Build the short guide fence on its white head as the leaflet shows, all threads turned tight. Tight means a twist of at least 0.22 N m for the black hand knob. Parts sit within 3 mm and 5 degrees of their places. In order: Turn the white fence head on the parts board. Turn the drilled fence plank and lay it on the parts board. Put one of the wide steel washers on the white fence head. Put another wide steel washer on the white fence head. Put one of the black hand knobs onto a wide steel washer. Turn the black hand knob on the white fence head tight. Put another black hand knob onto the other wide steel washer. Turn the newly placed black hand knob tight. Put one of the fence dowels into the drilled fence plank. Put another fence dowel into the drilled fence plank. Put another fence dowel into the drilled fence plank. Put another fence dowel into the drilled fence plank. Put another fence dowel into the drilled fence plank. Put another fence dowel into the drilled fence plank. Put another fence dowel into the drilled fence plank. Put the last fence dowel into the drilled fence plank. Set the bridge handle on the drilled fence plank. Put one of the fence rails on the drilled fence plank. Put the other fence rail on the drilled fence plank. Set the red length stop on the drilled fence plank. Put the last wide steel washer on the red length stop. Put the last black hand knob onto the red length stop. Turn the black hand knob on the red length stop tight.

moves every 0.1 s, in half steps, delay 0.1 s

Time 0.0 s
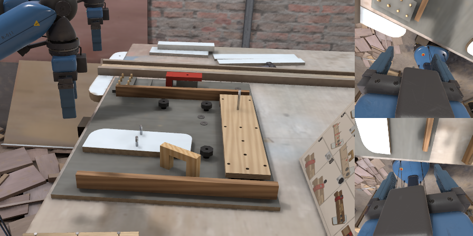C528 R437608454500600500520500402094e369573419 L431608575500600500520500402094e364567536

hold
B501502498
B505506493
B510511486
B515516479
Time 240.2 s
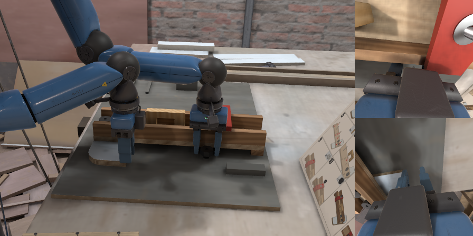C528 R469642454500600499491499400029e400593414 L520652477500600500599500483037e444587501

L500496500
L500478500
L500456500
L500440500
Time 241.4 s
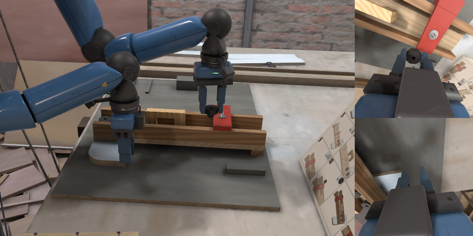C528 R469642454500600499491499400029e400593414 L523622487500600500597500526037e448585504

L517502562500428500500
L514510546500446500500
L509512529502464499500
L504506513502482499500
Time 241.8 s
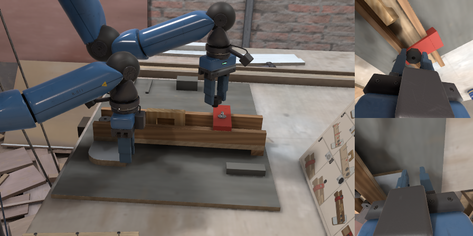C528 R469642454500600499491499400029e400593414 L527623499500600499574500568037e450585508

L499500504500494500500
hold
hold
L516502483
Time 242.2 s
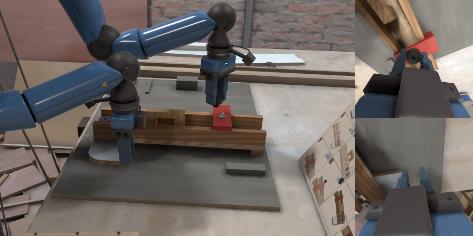C528 R469642454500600499491499400029e400593414 L527623500500600500570500572037e450585508

L530502468
L524504476
L510508491
L500510500
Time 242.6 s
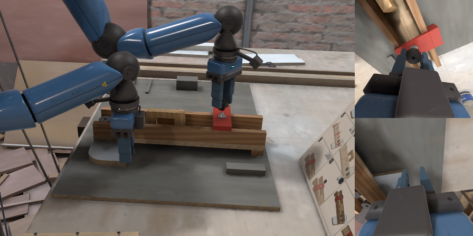C528 R469642453500600499491499400029e400593414 L531625495500600500570500571037e454583506

L499510502
L499510502
L500508500
L499510498
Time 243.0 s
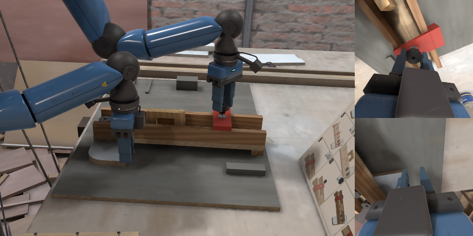C528 R469641454500600499491499400029e400593414 L531627496500600500570500571037e453583506

L500508500
hold
L498502501
hold
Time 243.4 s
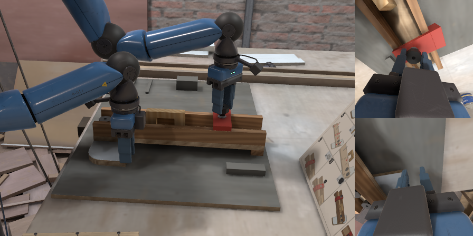C528 R469642453500600499491499400029e400593414 L531628496500600500570500571037e453583506

hold
L498502501500546500500
L498502501500592500500
L498502501500608500500
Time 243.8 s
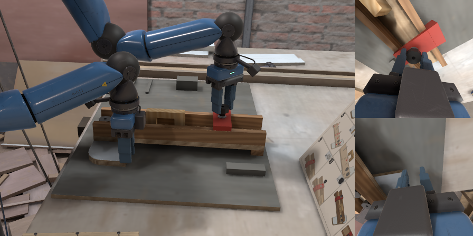C528 R469642454500600499491499400029e400593414 L531628496500600500590500544037e453583506

L498502501500608500500
L498502501500610500500
L498502501502610499500
L498502501502608499500
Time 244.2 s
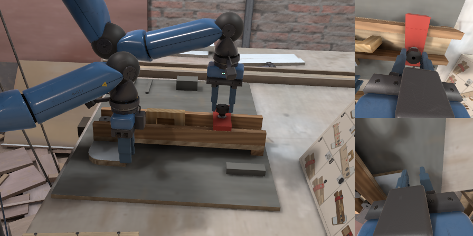C528 R469642454500600499491499400029e400593414 L532628496500600500593500463037e453583506

L498502501500608500500
L498502501500610500500
L498502501500610500500
L498502501500608500500
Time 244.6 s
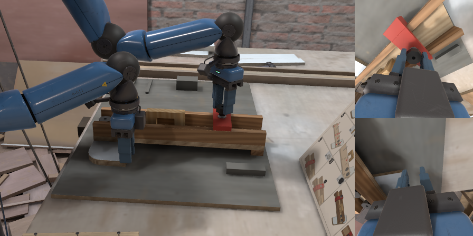C528 R469642454500600499491499400029e400593414 L532628495500600500535500407037e453583506

L498502501500608500500
L498502501500610500500
L498502501500610500500
L498502501500610500500
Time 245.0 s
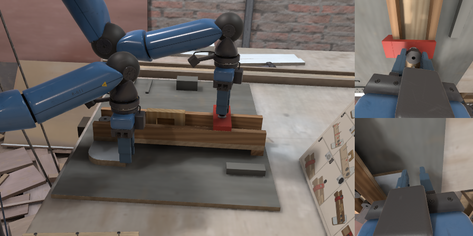C528 R469642454500600499491499400029e400593414 L532628495500600500455500411037e453583506

L496502501500610500500
L496502501502608499500
L498502501502608499500
L498502501502610501500
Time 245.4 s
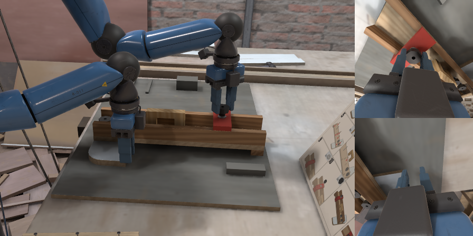C528 R469642454500600499491499400029e400593414 L532628495500600500404500473037e453583506

L498502501502610499500
L499502502500608500500
L499502502500608500500
L499502502500608500500
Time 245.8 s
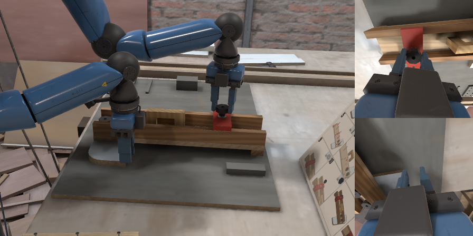C528 R469642453500600499491499400029e400593414 L531628495500600500415500553037e453583506

L499502502500608500500
L499502502502608499500
L498502501502600499500
L498502501500562500500
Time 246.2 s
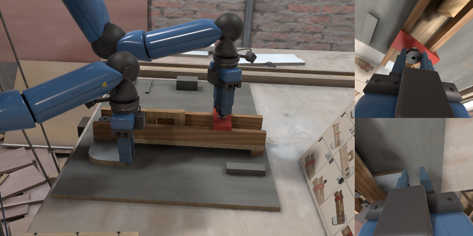C528 R469642454500600499491499400029e400593414 L531628495501600500485500599037e453583506

L498502501500522500500
hold
hold
L499502502501500502511
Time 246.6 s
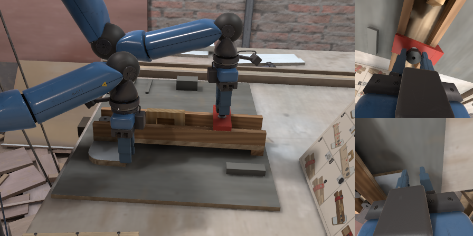C528 R469642454500600499491499400029e400593414 L531628495501600500490500599037e453583506

hold
hold
hold
hold
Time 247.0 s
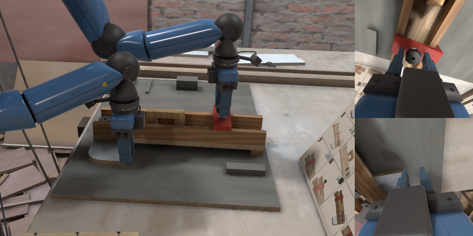C528 R469642454500600499491499400029e400593414 L531629496500600500490500599048e453583506

hold
L499498498500490500500
L499498498500450500500
L500498500499408498500
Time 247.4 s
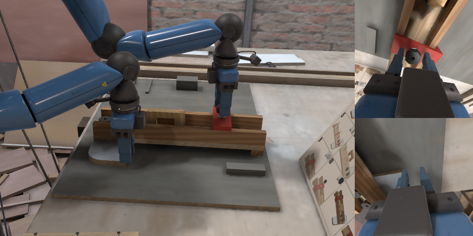C528 R469642454500600499491499400029e400593414 L531629496500600500473500596048e453583506

L500500500499388498500
L500500500500384500500
L500500500501384502500
L500500500500384500500
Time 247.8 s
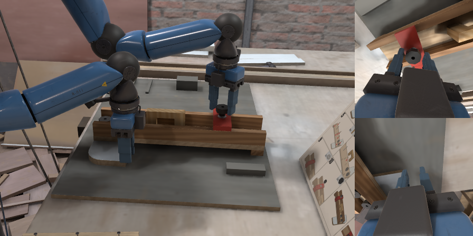C528 R469642454500600499491499400029e400593414 L531629496500600500409500541048e453583506

L500500500500386500500
L500498500500384500500
L500498500500384500500
L500500500500384500500
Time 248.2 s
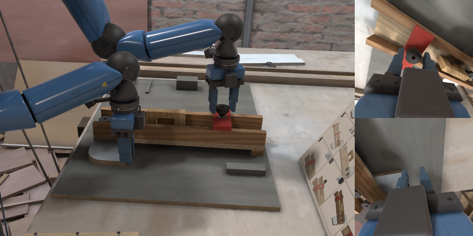C528 R469642454500600499491499400029e400593414 L531629496500600500411500455048e453583506

L500500500500384500500
L500498500500384500500
L500498500499384498500
L500500500499384498500
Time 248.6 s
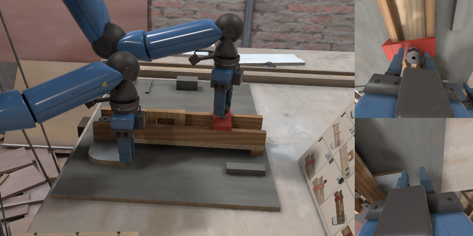C528 R469642454500600499491499400029e400593414 L531629496500600500480500402048e453583506

L500500500500386500500
L500500500498384501500
L500500500498384501500
L500500500500384500500
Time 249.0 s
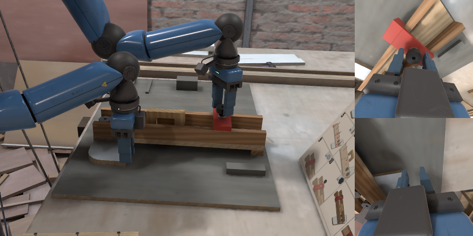C528 R469642454500600499491499400029e400593414 L531629496500600500563500422048e453583506

L499498498500384500500
L499498498500386500500
L500500500500384500500
L500500500500384500500
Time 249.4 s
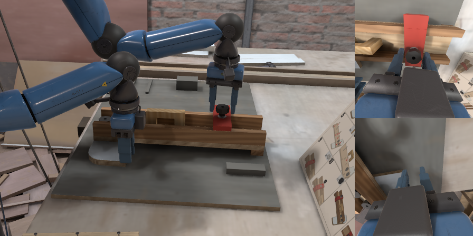C528 R469642454500600499491499400029e400593414 L532629495500600500600500501048e453583506

L500500500500386500500
L500498500500392500460
L500498500499434498460
L498500501499478498460
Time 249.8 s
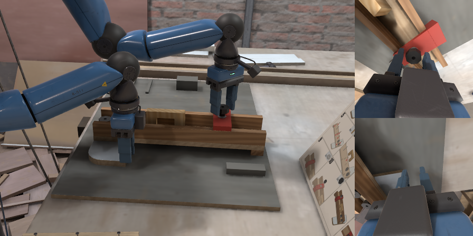C528 R469642454500600499491499400029e400593414 L532629495500600500574500567048e453583506

L498500501
L500500500500500500461
hold
L500500500500508500500
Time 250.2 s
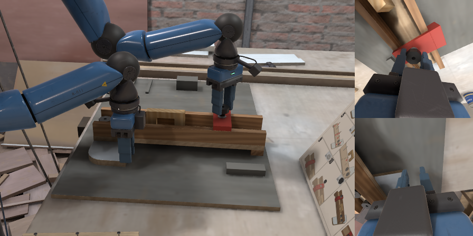C528 R469642454500600499491499400029e400593414 L531629495500600500573500568037e453583506

L500500500500550500500
L500500500500594500500
L500500500500612500500
L500500500502616499500
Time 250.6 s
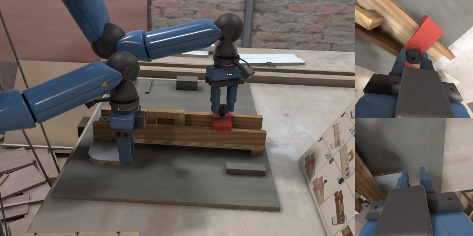C528 R469642454500600499491499400029e400593414 L531629495500600500599500515037e453583506

L500500500502616499500
L500500500500616500500
L500500500500614500500
L500500500502614499500
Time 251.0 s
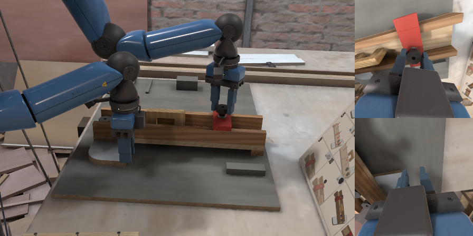C528 R469642454500600499491499400029e400593414 L532629495500600500574500433037e453583506

L500500500500616500500
L500500500500616500500
L500500500500616500500
L500500500500616500500
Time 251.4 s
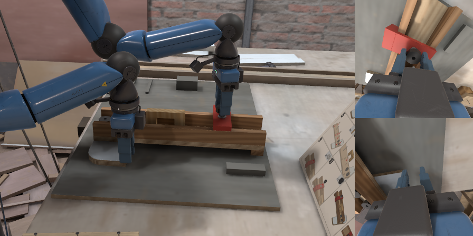C528 R469642454500600499491499400029e400593414 L532629495500600500494500400037e453583506

L500500500500616500500
L500500500500616500500
L500500500500616500500
L500500500500616500500
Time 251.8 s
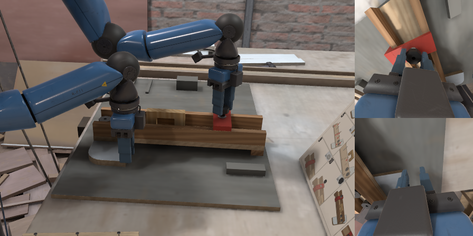C528 R469642454500600499491499400029e400593414 L532629495500600500418500442037e454583506

L500500500500616500500
L500500500500616500500
L500500500500616500500
L500500500500616500500
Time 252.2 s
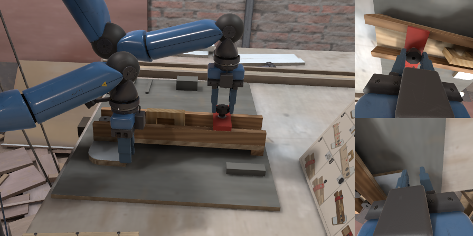C528 R469642454500600499491499400029e400593414 L531629495500600500404500527037e454583506

L500500500500616500500
L500500500500616500500
L500500500500614500500
L500500500500608500500
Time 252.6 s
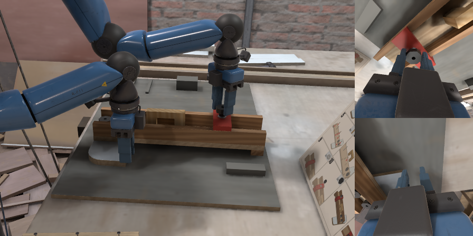C528 R469642454500600499491499400029e400593414 L531629495500600500470500595037e453583506

L500500500500566500500
L500500500500522500500
hold
hold
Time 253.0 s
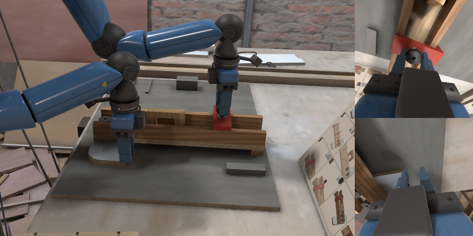C528 R469642454500600499491499400029e400593414 L531629495500600500489500599037e453583506

L500500500500500500510
hold
hold
hold
L500498500500492500500
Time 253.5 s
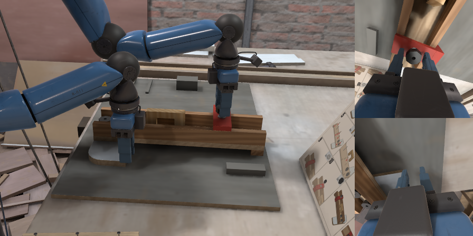C528 R469642454500600499491499400029e400593414 L532629495500600500490500599047e453583506

L500498500500450500500
L500498500500406500500
L500500500500388500500
L500500500500386500500
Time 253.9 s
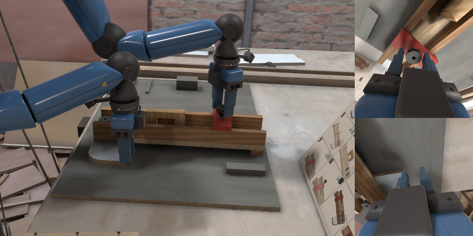C528 R469642454500600499491499400029e400593414 L532629495500600500427500569047e454583506

L500500500500384500500
L498500501500384500500
L498500501500384500500
L500498500500384500500
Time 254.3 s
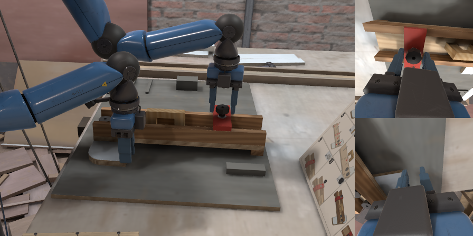C528 R469642454500600499491499400029e400593414 L531629496500600500401500486047e453583506

L500498500500384500500
L500500500500384500500
L500500500500386500500
L500500500500386500500
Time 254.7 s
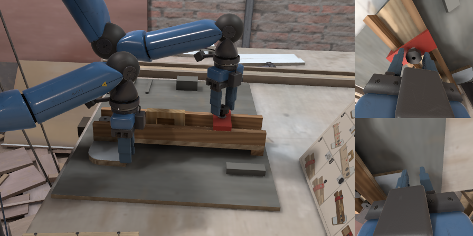C528 R469642454500600499491499400029e400593414 L532629496500600500448500415047e453583506

L499498498500384500500
L499498498500384500500
L500500500500384500500
L500500500500384500500
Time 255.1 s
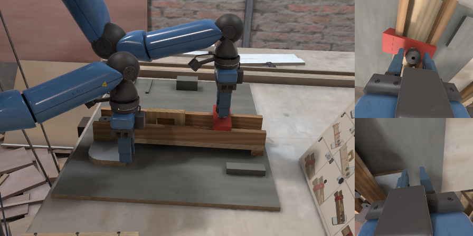C528 R469642454500600499491499400029e400593414 L532629495500600500524500403047e453583506

L500500500500386500500
L500500500500384500500
L498498501499384498500
L498498501499384498500
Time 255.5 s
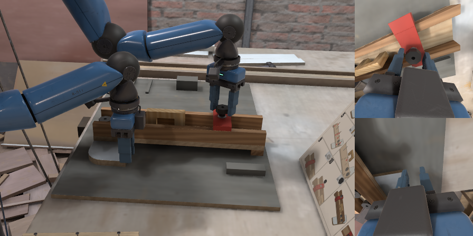C528 R469642454500600499491499400029e400593414 L532629495500600500590500457047e453583506

L500500500500386500500
L500500500500384500500
L500500500500384500500
L500500500500392500460
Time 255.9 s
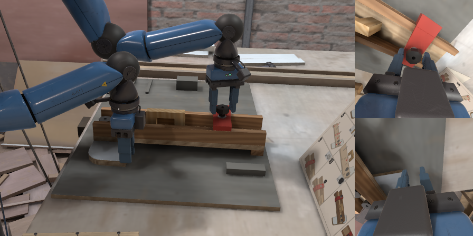C528 R469642454500600499491499400029e400593414 L531629495500600500590500544047e453583506

L500498500500434500460
L500498500500478500460
L500500500499498498462
L500500500499510498500
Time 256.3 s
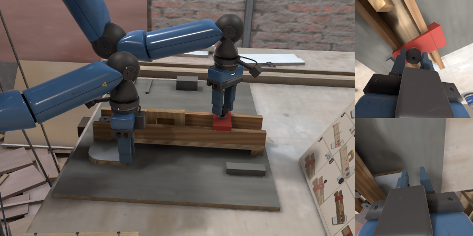C528 R469642454500600499491499400029e400593414 L532629495500600500573500568037e453583506

L500500500500550500500
L500500500500594500500
L500500500500612500500
L500500500500614500500
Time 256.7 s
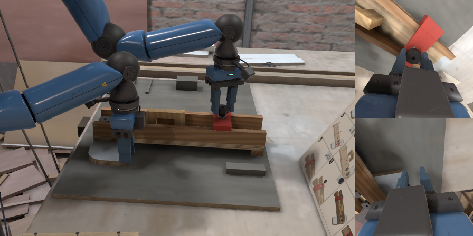C528 R469642454500600499491499400029e400593414 L532629495500600500599500515037e453583506

L500500500500616500500
L500500500500616500500
L500500500500616500500
L500500500500616500500
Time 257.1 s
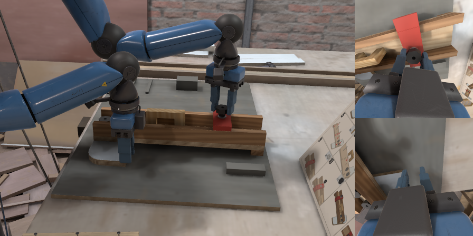C528 R469642454500600499491499400029e400593414 L531629495500600500574500433037e453583506

L500500500500616500500
L500500500500616500500
L500500500500616500500
L500500500500616500500
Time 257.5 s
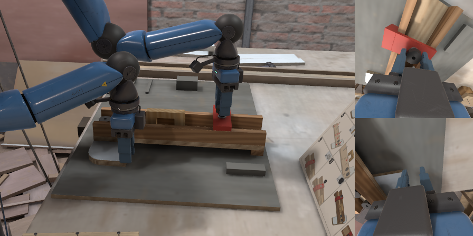C528 R469642454500600499491499400029e400593414 L531629495500600500494500400037e453583506

L500500500500616500500
L500500500500616500500
L500500500500616500500
L500500500500616500500
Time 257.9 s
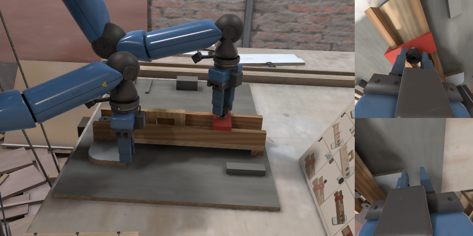C528 R469642454500600499491499400029e400593414 L531629496500600500412500452037e453583506

L500500500500616500500
L500500500500616500500
L500500500500616500500
L500500500500616500500
